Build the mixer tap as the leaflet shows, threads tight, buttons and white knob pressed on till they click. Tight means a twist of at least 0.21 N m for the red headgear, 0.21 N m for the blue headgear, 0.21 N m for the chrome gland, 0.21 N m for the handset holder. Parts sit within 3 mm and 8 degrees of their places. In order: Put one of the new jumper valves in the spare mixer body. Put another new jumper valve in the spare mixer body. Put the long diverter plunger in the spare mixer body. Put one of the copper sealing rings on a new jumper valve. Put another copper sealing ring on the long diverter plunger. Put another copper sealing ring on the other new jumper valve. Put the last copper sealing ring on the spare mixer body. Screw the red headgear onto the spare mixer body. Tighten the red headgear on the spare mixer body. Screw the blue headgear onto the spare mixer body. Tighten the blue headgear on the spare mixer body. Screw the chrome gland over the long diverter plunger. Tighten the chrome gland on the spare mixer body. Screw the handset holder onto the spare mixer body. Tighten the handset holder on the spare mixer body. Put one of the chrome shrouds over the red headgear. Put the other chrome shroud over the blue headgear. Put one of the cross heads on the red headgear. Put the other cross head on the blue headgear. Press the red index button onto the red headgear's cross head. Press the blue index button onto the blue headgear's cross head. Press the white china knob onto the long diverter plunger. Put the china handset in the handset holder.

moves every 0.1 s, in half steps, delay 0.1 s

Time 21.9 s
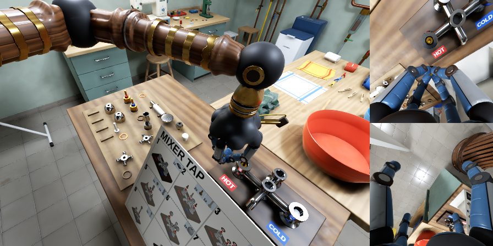C546 R569562157500600500459500591196t500390679i609500679m500609679r391500679e504496237 L531607319499600500573500431003t500511678i511500679m500488678r488500679e433534361

L582492438501502497500
L583490437e588506448
L583490437499502498500
L582492438
L580494439502502499500
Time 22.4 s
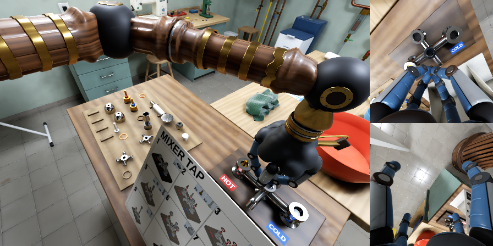C546 R569562157500600500459500591196t500390679i609500679m500609679r391500679e504496237 L553606304500600499571500430003t500511678i511500679m500488678r488500679e458533348

L576494444
L567496449501502497500
L553502460
L540508469
L521516485
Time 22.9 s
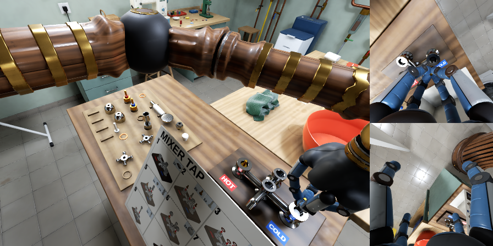C546 R569562157500600500459500591196t500390679i609500679m500609679r391500679e503496237 L574606289499600499570500429003t500511678i511500679m500488678r488500679e477532331

L505520497501502497500
L498512501
hold
hold
hold
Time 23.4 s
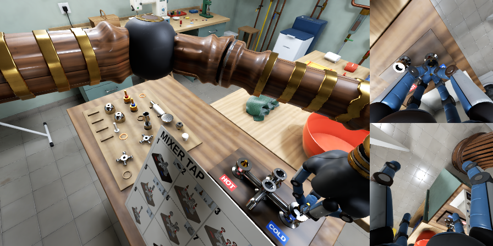C546 R569562157500600500459500591196t500390679i609500679m500609679r391500679e504496237 L576609288500600500570500428003t500511678i511500679m500488678r488500679e479534328

Lt500493496i487499492
hold
L497500499
hold
hold
hold
